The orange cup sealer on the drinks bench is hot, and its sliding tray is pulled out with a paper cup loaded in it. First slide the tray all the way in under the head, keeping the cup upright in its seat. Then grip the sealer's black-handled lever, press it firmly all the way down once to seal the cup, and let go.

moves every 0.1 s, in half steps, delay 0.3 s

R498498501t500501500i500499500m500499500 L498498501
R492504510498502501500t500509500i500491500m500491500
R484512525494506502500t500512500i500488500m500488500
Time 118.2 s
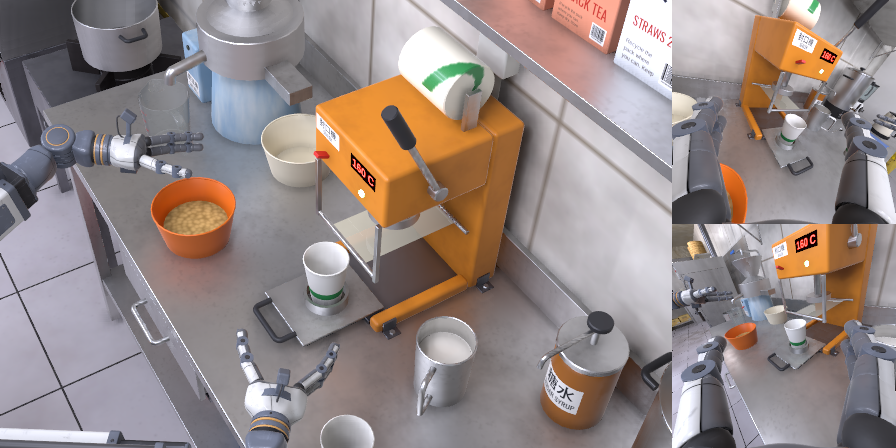C546 R481789460512507599598515488126t500425646i512574647m488574647e449787402 L430782564600507497499470405126t500575645i512426647m488426647e354781547

R475524546488510503500t500511500i500489500m500489500
R468536565485512506500t500508499i500490499m500490499
R472544578481516507500t500507500i500489500m500489500
R484548585477518508500t500506500i500489500m500489500
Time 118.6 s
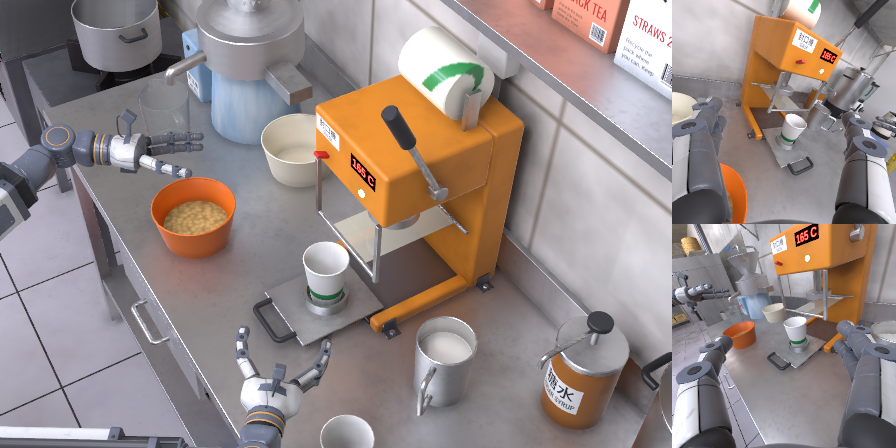C546 R478793465515511598597515483109t500436646i512562647m488562647e444788407 L430782564600507497499469405126t500575645i512426647m488426647e354781547

R491550589477520508500t500506500i500488500m500488500
R494550591477520508500t500507500i500489500m500489500
R489552590475522509500t500507500i500489500m500489500
R483554588473522507500t500508500i500490500m500490500
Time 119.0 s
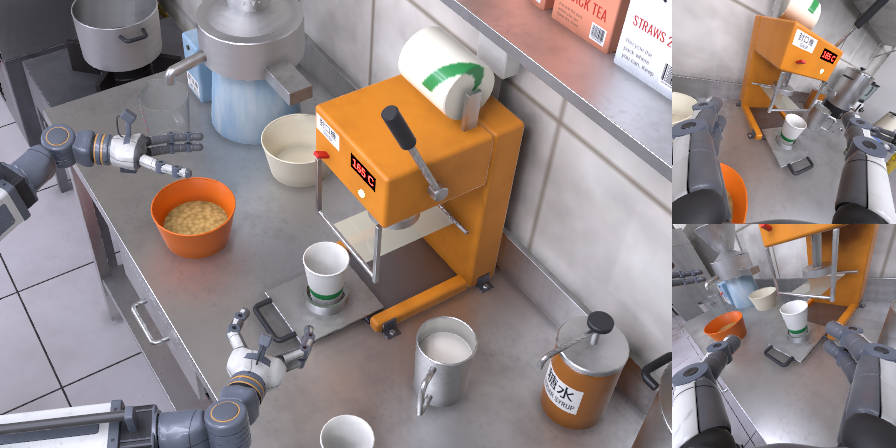C546 R475804483526527593593518469089t500444646i512550647m488550647e434789423 L430782564600507497499469405126t500575645i512426647m488426647e354781547

R473556582474522509500t500509500i500495500m500495500
R467556577474524509500t500509500i500495500m500495500
R465556568472524510500t500509500
R462556558472522510500t500498500i500499500m500499500
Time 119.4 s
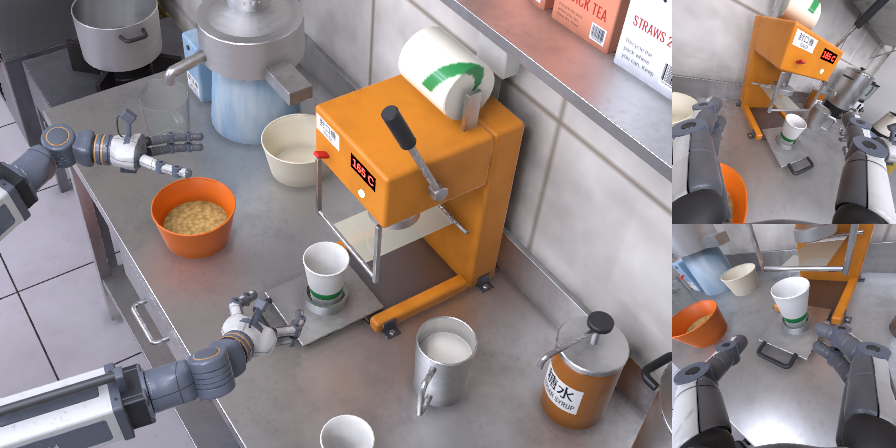C546 R472816502537545581586516452069t500452646i512539647m488539647e426790443 L430782564600507497499469405126t500575645i512426647m488426647e354781547

R462556542474524509500t500506499i500493499m500493499
R459556526474524509500t500504500i500499500m500499500
R459552509474524509500t500509499i500495499m500495499
R462546496474522509500t500502500i500502500m500502500
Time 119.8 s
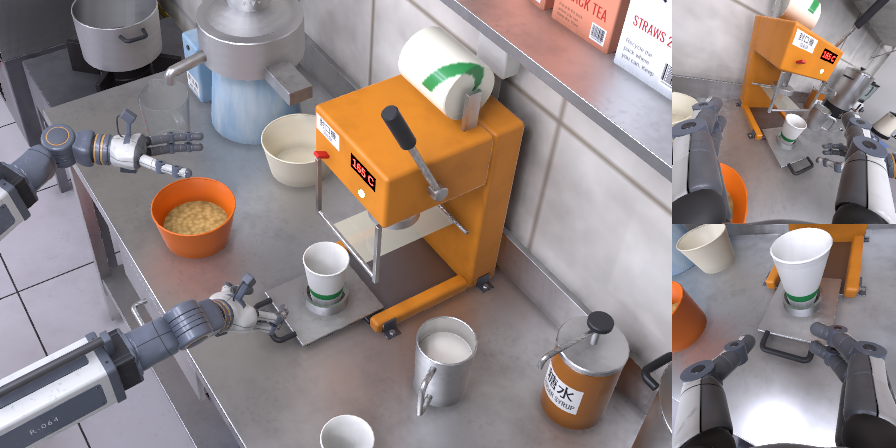C546 R464829515546562563575511435062t500457646i512536647m488536647e416792461 L430782565600507497499469405126t500575645i512426647m488426647e354781547

R470538488479518508500i500502500m500502500
R480528487483514507500
R490516492488508503500
R497506497
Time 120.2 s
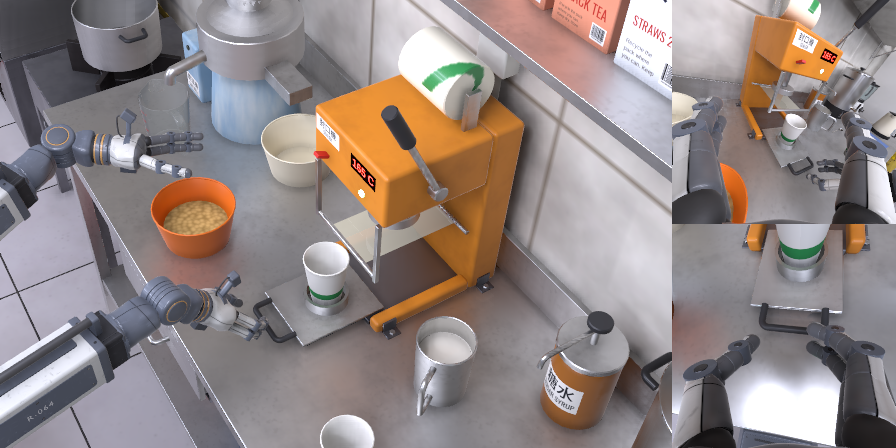C546 R456840515550575544564503423053t500464645i512534646m488534646e408794470 L430782565600507497499469405126t500575645i512426647m488426647e354781547

hold
hold
hold
hold
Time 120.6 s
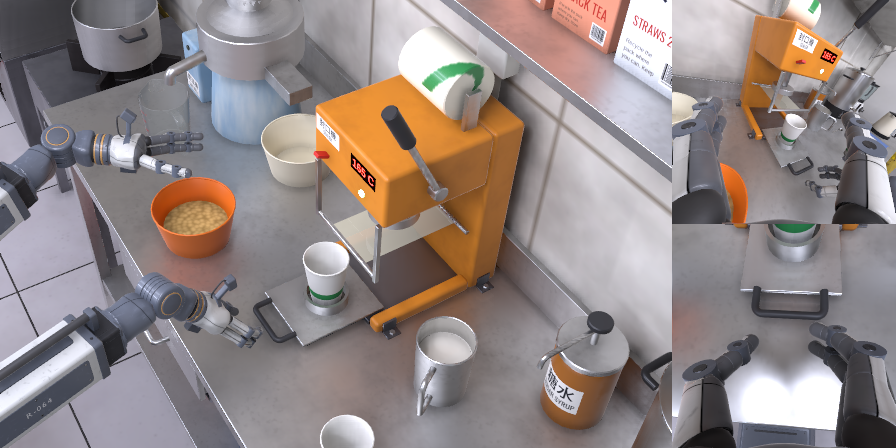C546 R455843514550578538561500421055t500463645i512535646m488535646e407795472 L430782565600507497499469405126t500575645i512426647m488426647e354781547

hold
R498496499
R497494497
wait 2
R500500500
R501512502
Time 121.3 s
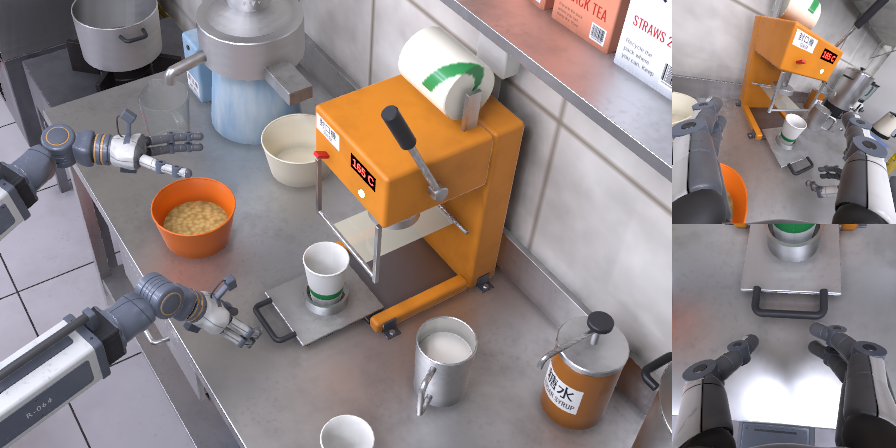C546 R455842513550578538561500421055t500463645i512535646m488535646e407795472 L430782565600507497499469405126t500575645i512426647m488426647e354781547

R504524505
R511526509
R518522514
R530512519
R540502524502502499500
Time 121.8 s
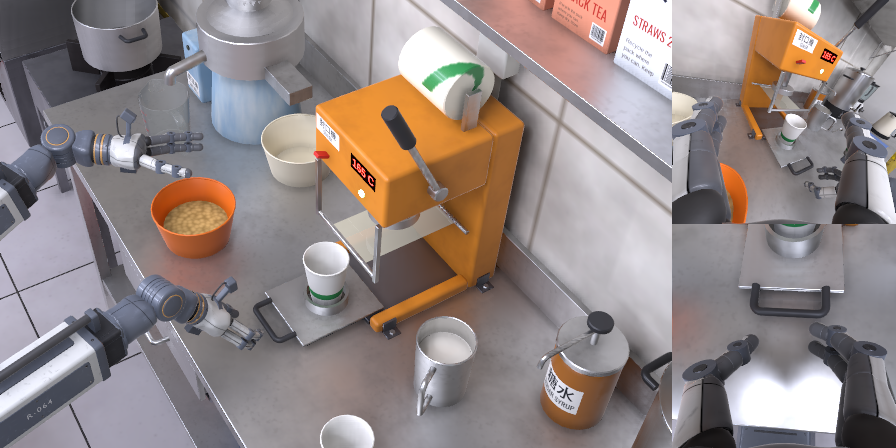C546 R456846514550578538561500421055t500463645i512535646m488535646e408798473 L430782565600507497499469405126t500575645i512426647m488426647e354781547

R550500530503502497500
R557500534 L499498498
R559500536503500497500
R559500536505502496500i500502501
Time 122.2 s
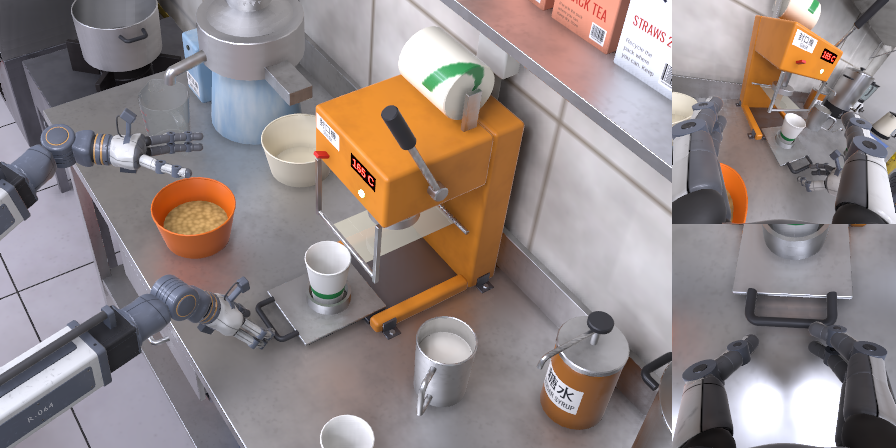C546 R463848519551577538560500420055t500463645i512535646m488535646e416800478 L430782564600507497499469405126t500575645i512426647m488426647e354781547

R559500536505502495500
R561500535
R559500534503500497500i500503501
R554500531503500497500
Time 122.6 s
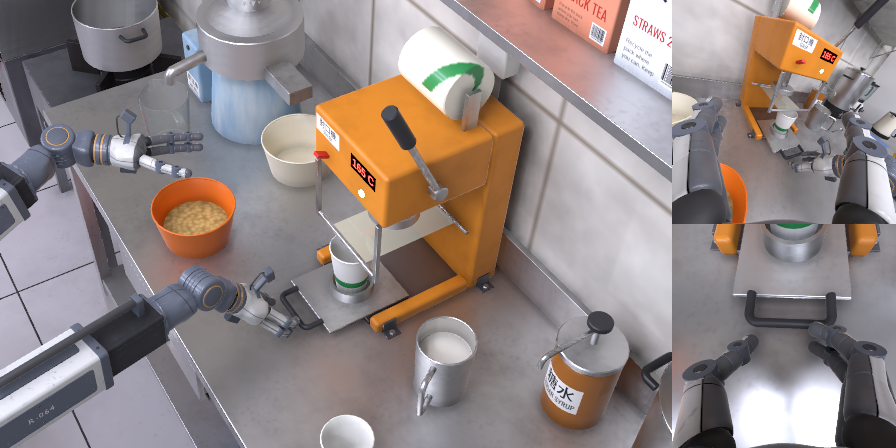C546 R476848527553575540559500419055t500463645i512535646m488535646e426801486 L430782564600507497499469405126t500575645i512426647m488426647e354781547

R542500526503500497500i500504501
R534500520
R527500515i500504501
R520500511
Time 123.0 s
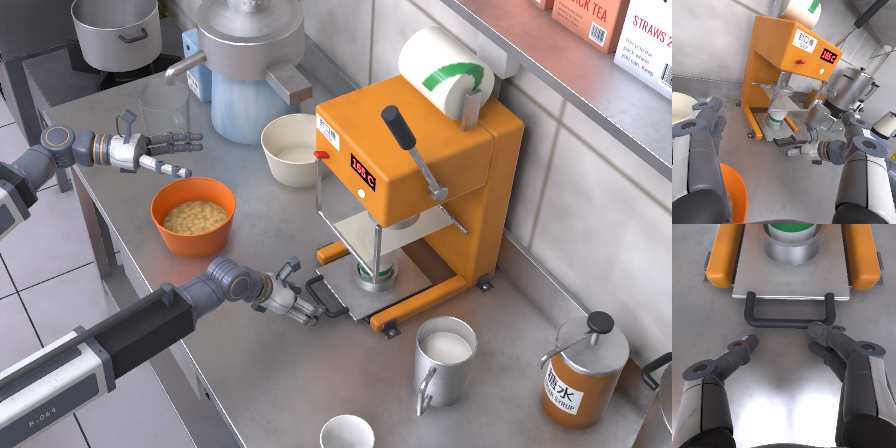C546 R488848534555573540559500419055t500463645i512534646m488535646e436803493 L430782564600507497499469405126t500575645i512426647m488426647e354781547

R510500506i500505500
R504500501502500499500i500505501
hold
hold
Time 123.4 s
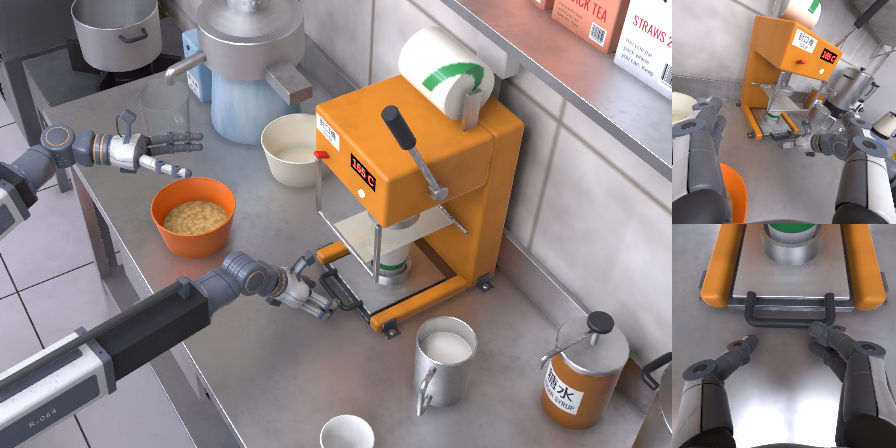C546 R493848537556572541559500419055t500463645i512535646m488535646e440803495 L430782564600507497499469405126t500575645i512426647m488426647e354781547

R491484490
R480464479i500505501
R475434468503500495500i500501500
R479410462508502490500i500498499
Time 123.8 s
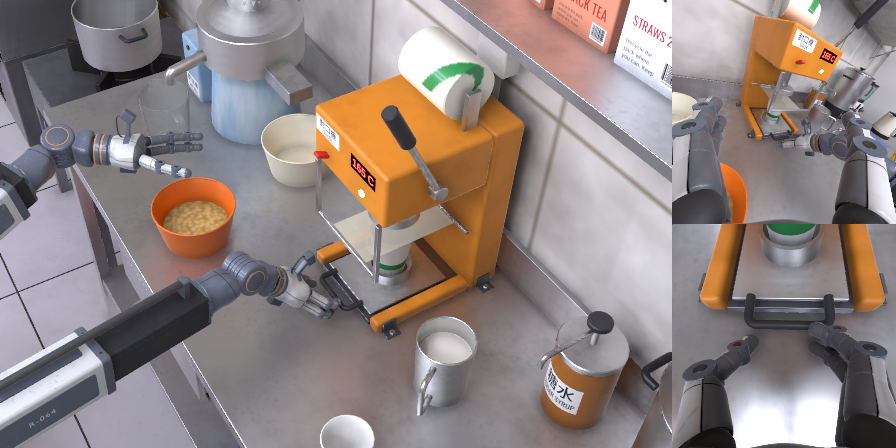C546 R493848537556572541559500419055t500463645i512535646m488535646e440803495 L430782564600507497499469405126t500575645i512426647m488426647e354781547

R486398458509502487500i500497499
R495394460509502487500
R500392463509502487500
R505390465509502487500
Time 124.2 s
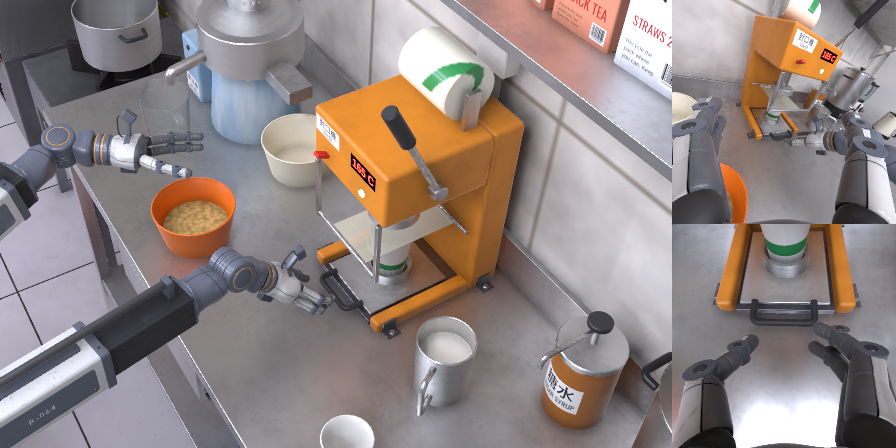C546 R489833530560568543558500419057t500463645i512538647m488535646e433791486 L430782564600507497499469405126t500575645i512426647m488426647e354781547

R509390466507502488500
R512390468508504490500
R514390469508502490500
R514390469508502490500
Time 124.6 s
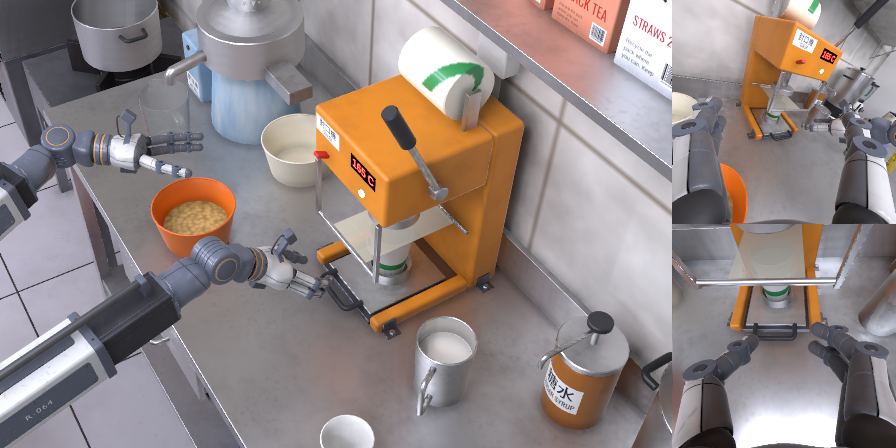C546 R489810522566559546557500418056t500463645i512537646m488535646e430776477 L430782564600507497499469405126t500575645i512426647m488426647e354781547

R517390471506502490500
R517390472506502490500
R520390474508502490500
R520390476508502490500
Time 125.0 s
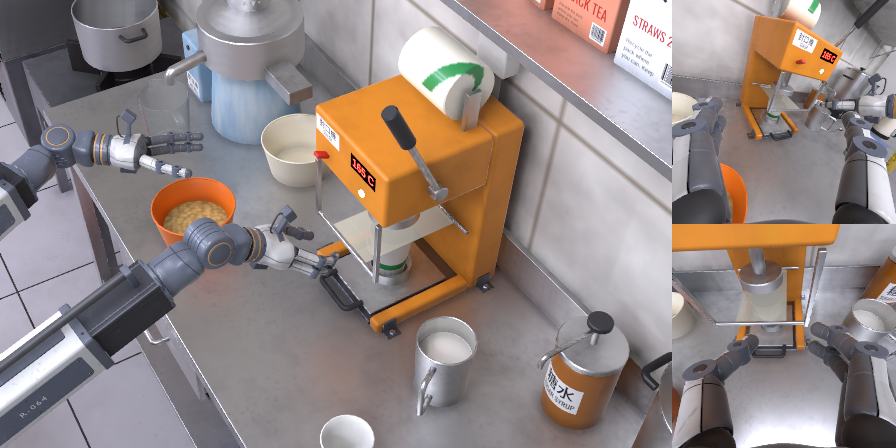C546 R492787516571552548556500417056t500463645i512537646m488535646e430761472 L430782564600507497499469405126t500575645i512426647m488426647e354781547

R523390477507502488500
R525392477507502488500
R523392479508502490500
R526390481508502490500
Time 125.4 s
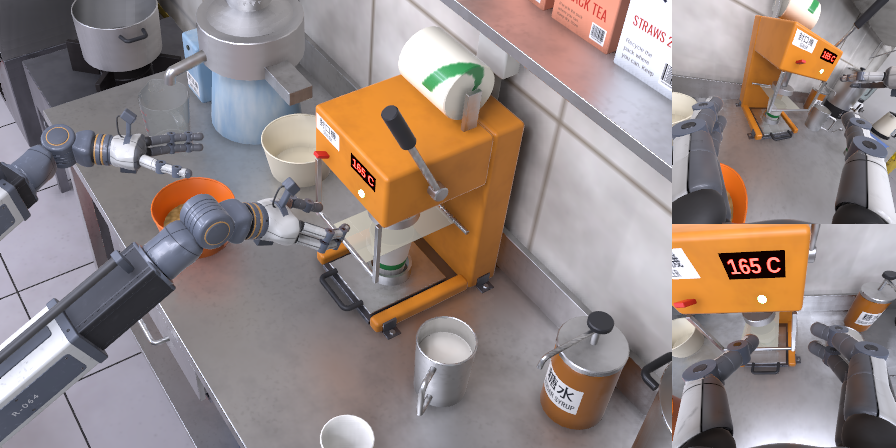C546 R497764511575544549554500416056t500463645i512537646m488535646e433745467 L430782564600507497499469405126t500575645i512426647m488426647e354781547

R527390484507502488500
R528390488509502487500
R529394492511504487500
R530402496509504487500
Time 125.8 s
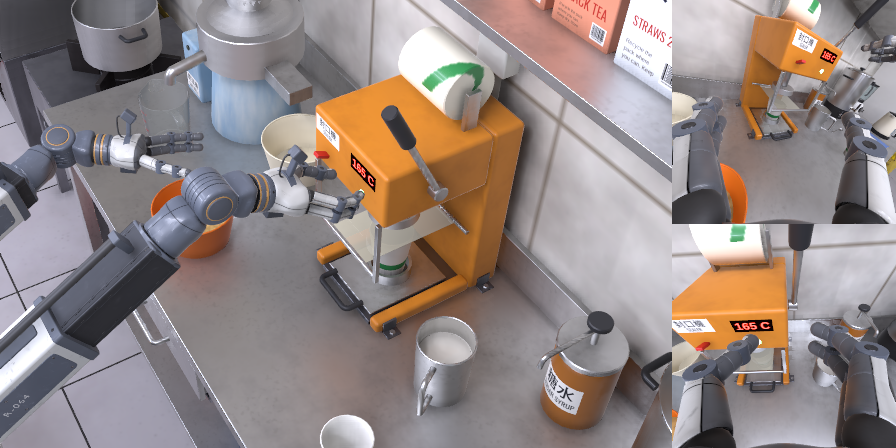C546 R502743507578537550554500416056t500463645i512537646m488535646e436734465 L430782564600507497499469405126t500575645i512426647m488426647e354781547

R525422501506502490500
R518444505
R509470504501500498500
hold
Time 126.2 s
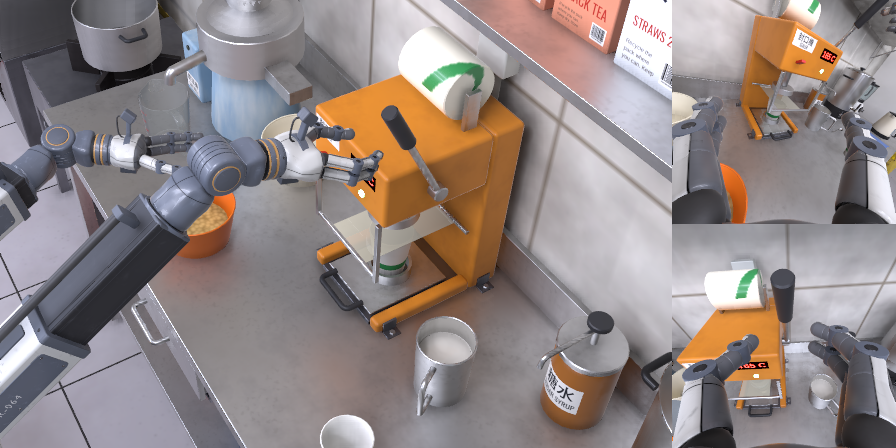C546 R509719505583526550552501414056t500463645i512537646m488535646e442716465 L430782564600507497499469405126t500575645i512426647m488426647e354781547

hold
hold
hold
R510500506t500505500i500495500m500495500
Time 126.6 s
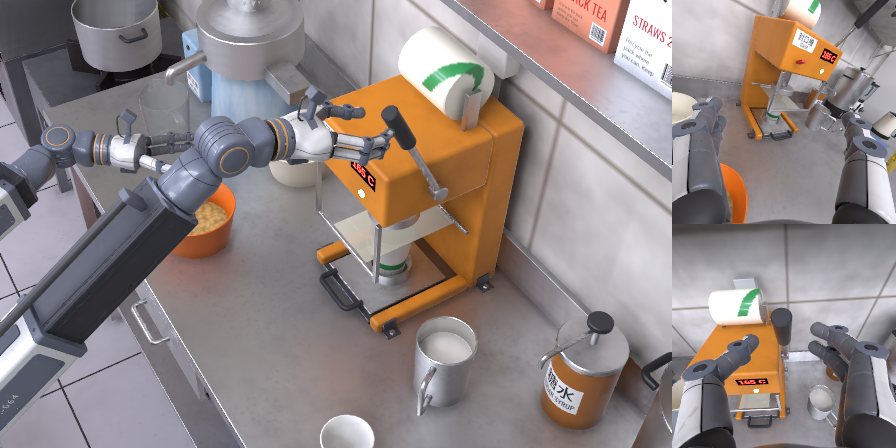C546 R511714506583525550552500414056t500463645i512537646m488535646e443714466 L430782564600507497499469405126t500575645i512426647m488426647e354781547

R523504515499500498500
R533508522t500505500
R534508524t500505500i500495500m500495500
R531506521t500505500i500495500m500495500
R525504516t500505500m500495500
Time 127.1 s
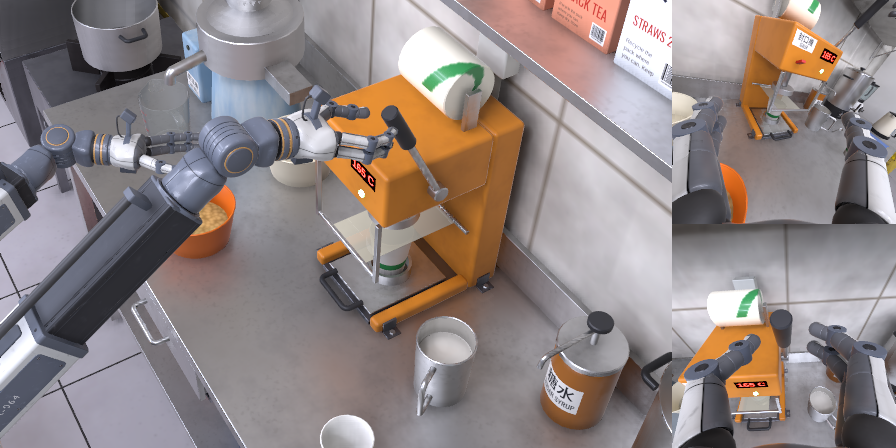C546 R515715508583524550552500414049t500467645i512533646m488532647e447715468 L430782564600507497499469405126t500575645i512426647m488426647e354781547

R513502509t500505500i500495500m500495500
R502498501t500505500i500496500m500495500
Rt500505500i500496500m500495500
Rt500505500i500496500m500495500
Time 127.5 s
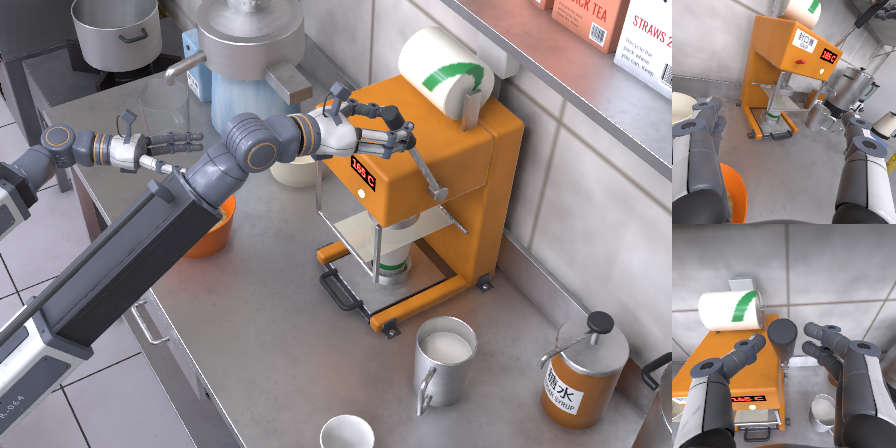C546 R521717513583524550552500414039t500472646i512528646m488527646e453716472 L430782564600507497499469405126t500575645i512426647m488426647e354781547

Rt500505500i500496500m500495500
Rt500505500i500496500m500495500
Rt500500499i500496500m500495500
Rt500499500i500496501m500500499
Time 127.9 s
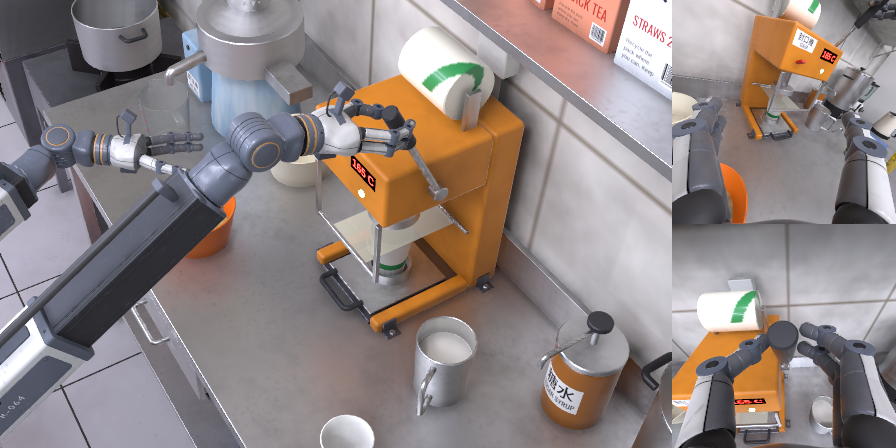C546 R521717513583524550552500414028t500478646i512524646m488521646e453716472 L430782564600507497499469405126t500575645i512426647m488426647e354781547

Ri500496501
Ri500495500m500501500
Ri500494500
Ri500494500
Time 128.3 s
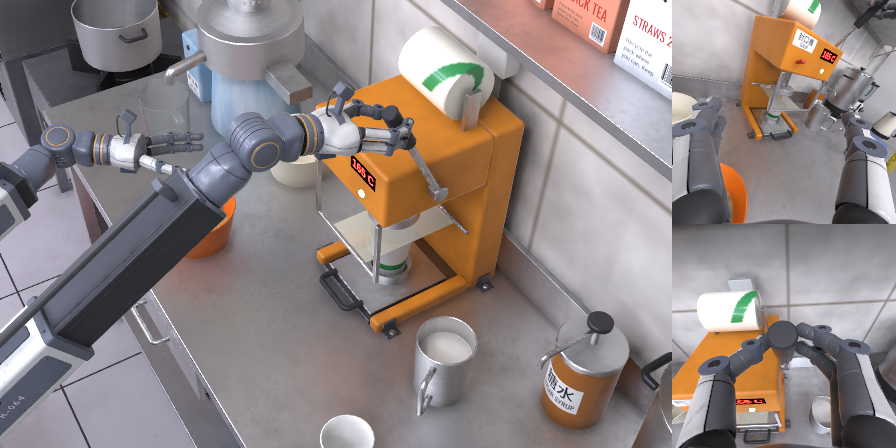C546 R521717513583524550551500414025t500478646i512520647m488520647e453716472 L430782564600507497499469405126t500575645i512426647m488426647e354781547

Ri500494500
R496496499t500506498i500496498m500496499
Rt500513496i500492496m500491497
Rt500513495i500491495m500490496
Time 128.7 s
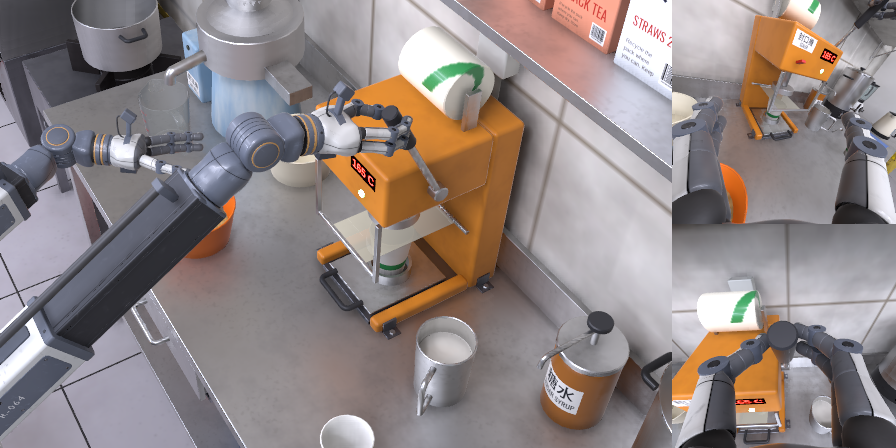C546 R521717513583524550552500414023t500477646i512514648m488521647e453716472 L430782564600507497499469405126t500575645i512426647m488426647e354781547

Rt500514495i500488495m500489496
Rt500516493i500487494m500487495
R490500492t500519492i500484493m500484494
R477508485t500522490i500482492m500482493
R462522475498498499500t500520491i500484493m500483494
R447536467496498499500t500516493i500487494m500486495
R440550463494498502500i500488495
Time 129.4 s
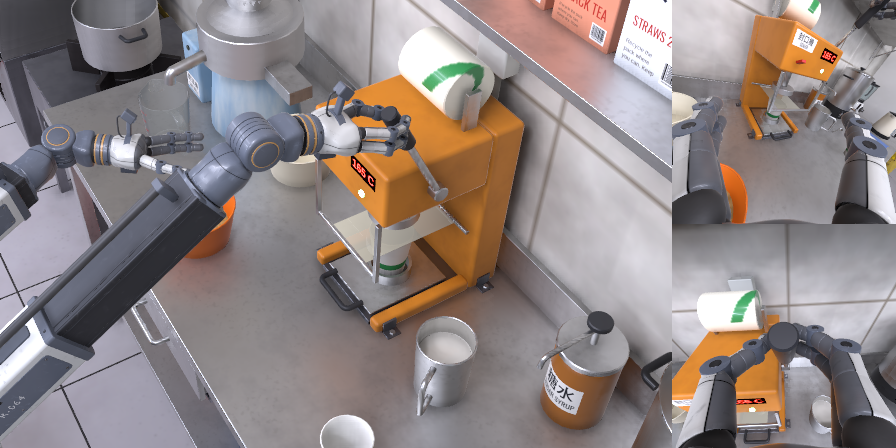C546 R520717512583524550552500414018t500481645i512513646m488519646e451717471 L430782564600507497499469405126t500575645i512426647m488426647e354781547

R440562463494498502500
R442570464492498502500i500490496m500485495
R449578466492500500500
R457582470494500500500t500515494i500494498m500484494
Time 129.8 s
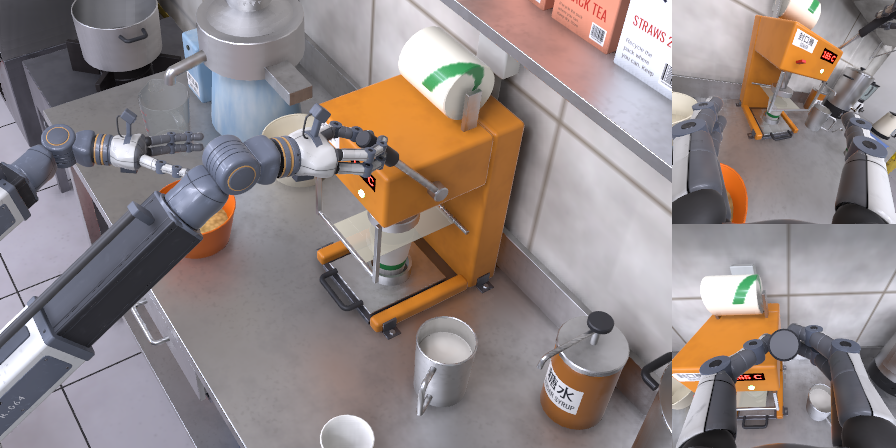C546 R510727506582526550553497415016t500482644i512511645m488519646e440726464 L430782564600507497499469405126t500575645i512426647m488426647e354781547

R462588475494498502500t500518493i500494498m500482493
R472590481492498502500t500520491i500494497m500480491
R479590485492498502500t500522490i500493497m500477490
R487580489
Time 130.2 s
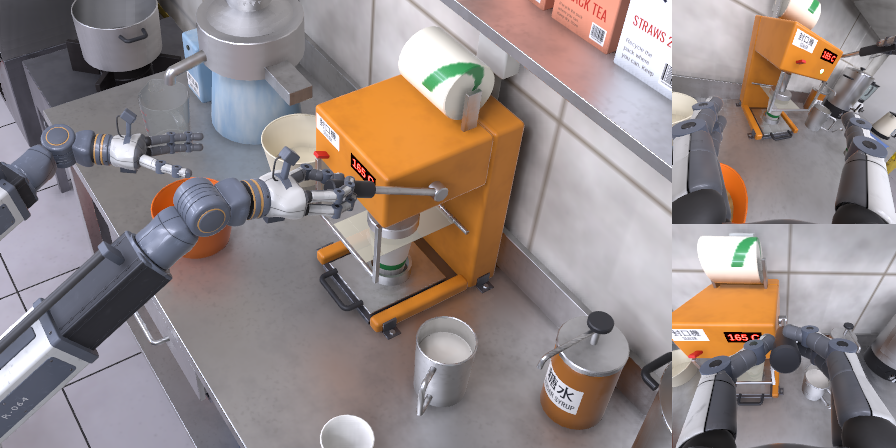C546 R500744500582527550553493416013t500482644i512506644m488519646e430742458 L430782564600507497499469405126t500575645i512426647m488426647e354781547

R494566491t500523489i500493498m500475489
R498550494
R501536498
R501528498i500495499
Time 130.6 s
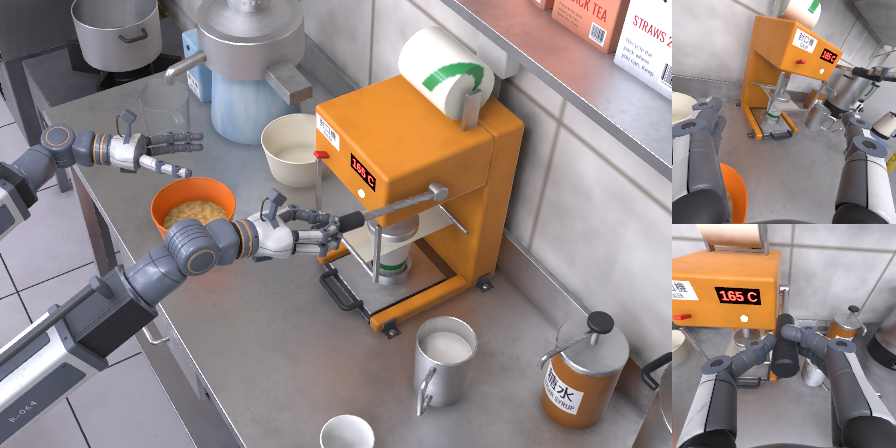C546 R496762498582529550554491417012t500483644i512505643m488519646e426755456 L430782564600507497499469405126t500575645i512426647m488426647e354781547

R502532499497500503500
R504536499i500489495m500479492
hold
hold
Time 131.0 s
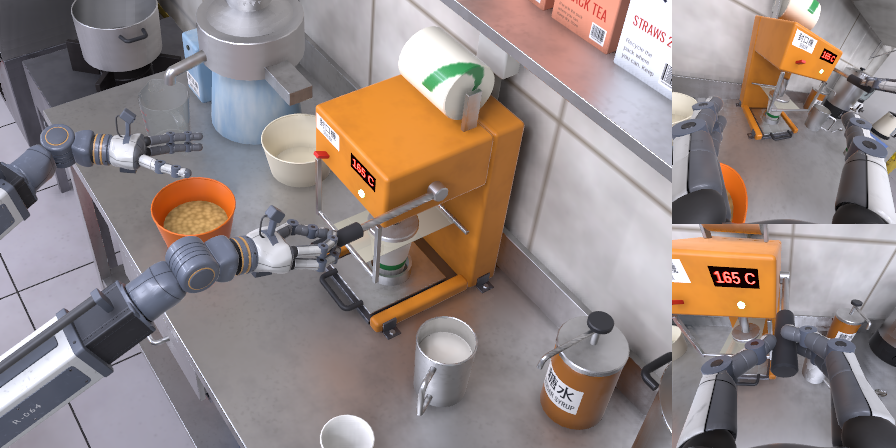C546 R496767498582527550554490417012t500483644i512505643m488519646e426759455 L430782564600507497499469405126t500575645i512426647m488426647e354781547

hold
hold
hold
hold
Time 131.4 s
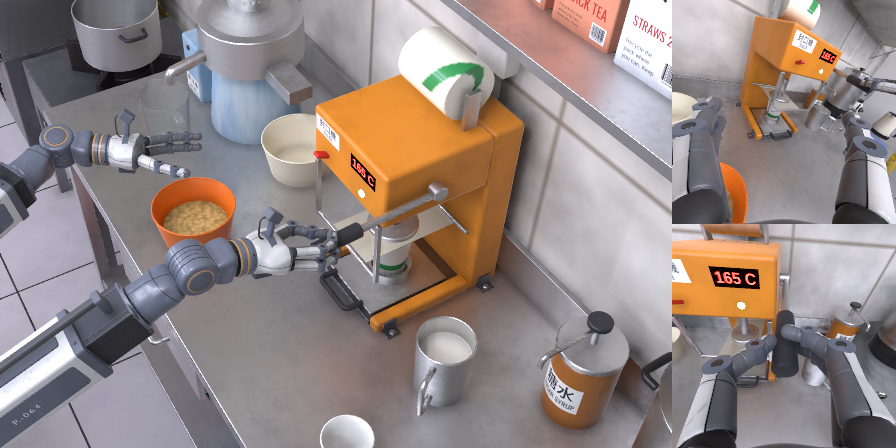C546 R496767498582527550554490417012t500484644i512505643m488520647e426761455 L430782564600506497499469405126t500575645i512426647m488426647e354781547

hold
hold
R504506499t500512495i500494497m500489496
R501496498t500499500i500499500m500499500
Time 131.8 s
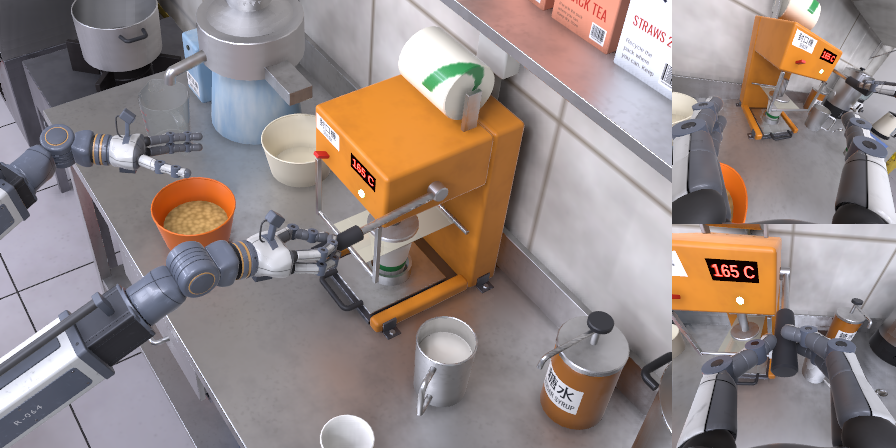C546 R496769498582528550554490417012t500484644i512505643m488520647e426761455 L430782564600507497499469405126t500575645i512426647m488426647e354781547

R501488498t500498500i500502500m500502500
R501484498t500497500i500503500m500503500
R499482496t500497500i500505501m500504500
R496482495t500492500i500515502m500507500
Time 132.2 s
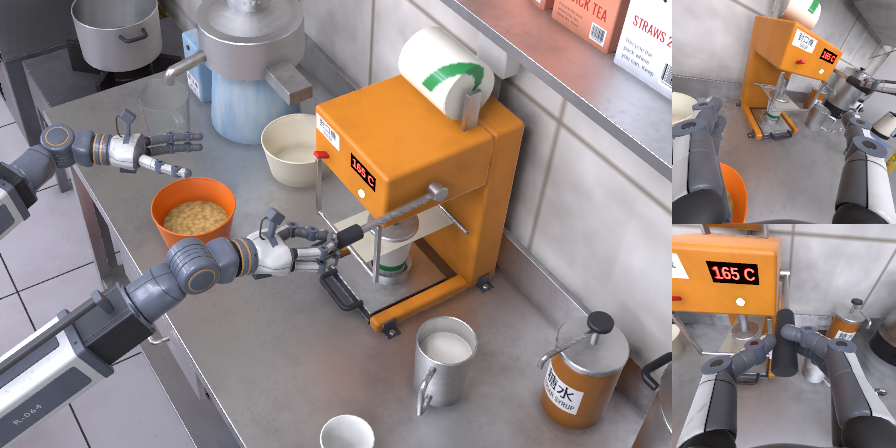C546 R496767498582529550554490417015t500481644i512505643m488521647e426758455 L430782564600507497499469405126t500575645i512426647m488426647e354781547

R492482494497502505500t500481501i500524503m500514500
R487478491498502507500t500475500i500536502m500521499
R483478492496502516500t500477501i500542498m500521500
R480480489492502525500t500486500i500524500m500514500
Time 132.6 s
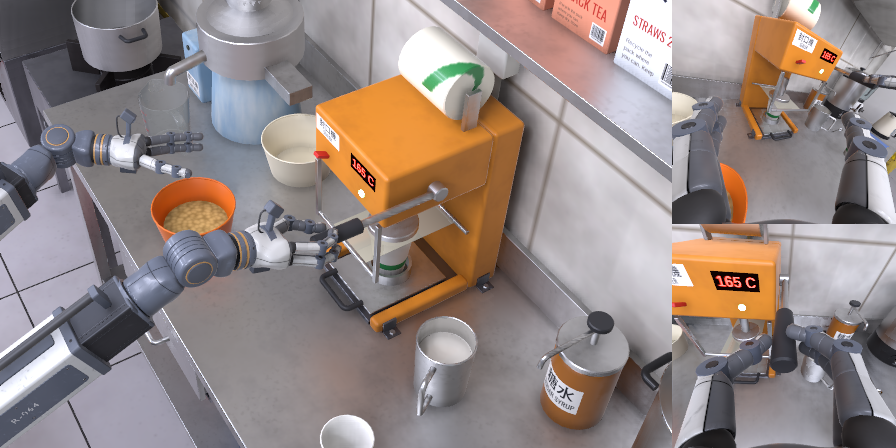C546 R495763496582531549554490416034t500473645i512520645m488528647e425754455 L430782564600507497499469405126t500575645i512426647m488426647e354781547

R475482484489504530500t500494500i500508500m500507500
R468486480490504532500i500496501
R463488477490504532500i500495501
R460492476489504528500
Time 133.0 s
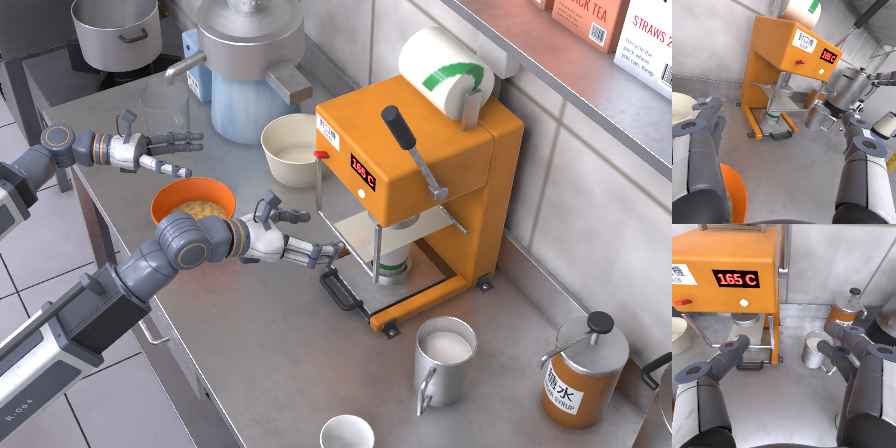C546 R491760495577543546554493416081t500452646i512553645m488547647e425747455 L430782564600507497499469405126t500575645i512426647m488426647e354781547

R465494477492502523500
R472496483494502516500
R485498490496502509500
hold
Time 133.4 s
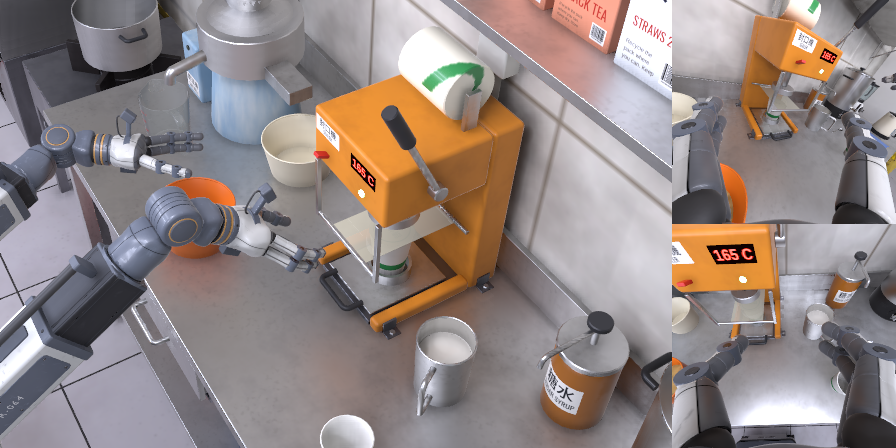C546 R482759489566563540552499415080t500451645i512548646m488548647e424734454 L430782564600507497499469405126t500575645i512426647m488426647e354781547

hold
hold
hold
hold
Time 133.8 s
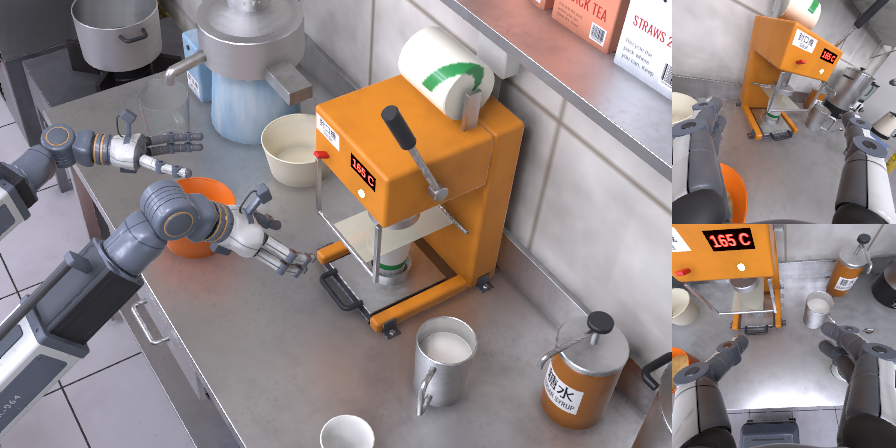C546 R480759488564567538552500414080t500451645i512548647m488548647e424733454 L430782564600507497499469405126t500575645i512426647m488426647e354781547

hold
hold
hold
hold
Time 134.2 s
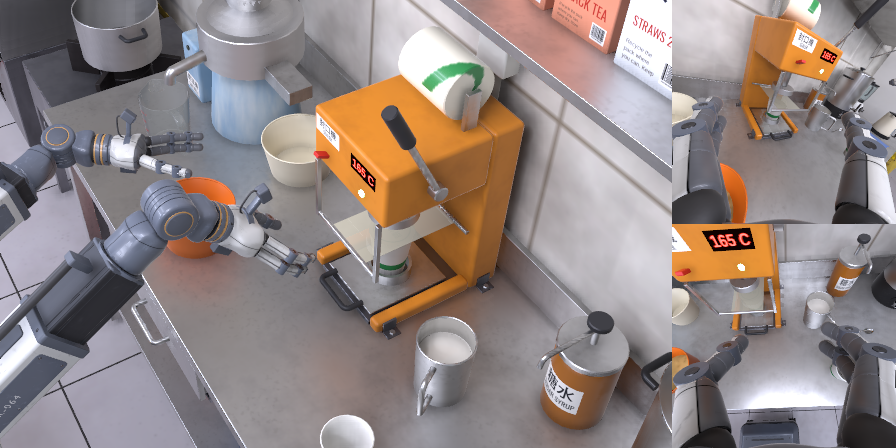C546 R481759488564567538552500414080t500451645i512548647m488548647e424733454 L430782564600507497499469405126t500575645i512426647m488426647e354781547

hold
hold
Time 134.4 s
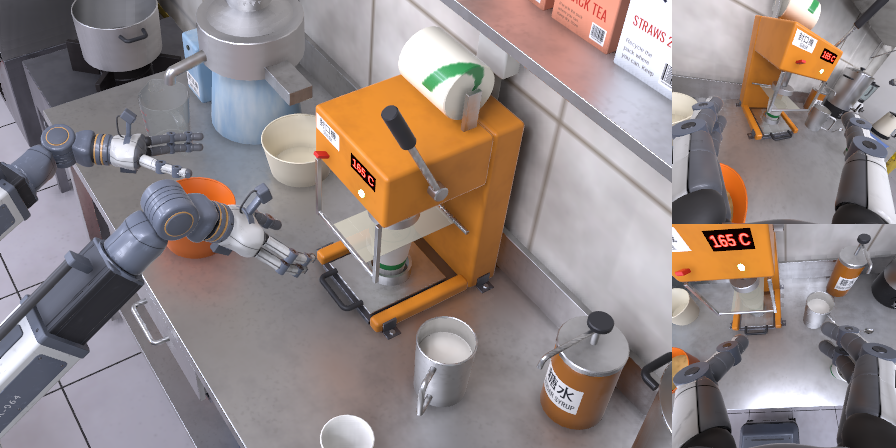C546 R481759488564567538552500414080t500451645i512548647m488548647e424733454 L430782564600507497499469405126t500575645i512426647m488426647e354781547

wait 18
R500498500
done
